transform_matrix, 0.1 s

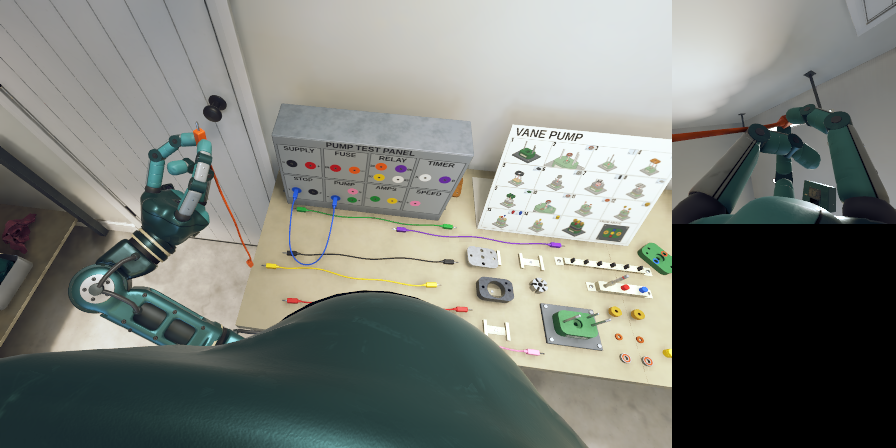R 337 301 1347, 72 -26 65, -61 22 76, 20, tips 0 29 105, 10 6 148, -12 7 149. Base. Head 18 61. Camera 93 21 1688, 47 15 -87, 32 -95 0
matrix: 0.340 -0.610 0.716 0.337 0.940 0.218 -0.261 0.301 0.003 0.762 0.647 1.347; gripper: 0.020; thumb: 0.000 0.029 0.105; index: 0.010 0.006 0.148; middle: -0.012 0.007 0.149
base: 0.000 0.000 0.000
head: 0.321 1.057

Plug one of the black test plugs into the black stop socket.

matrix: 0.338 -0.610 0.717 0.334 0.941 0.218 -0.259 0.313 0.002 0.762 0.647 1.346; gripper: 0.005; thumb: 0.000 0.029 0.106; index: -0.006 -0.003 0.137; middle: 0.005 -0.003 0.137
head: 0.319 1.056
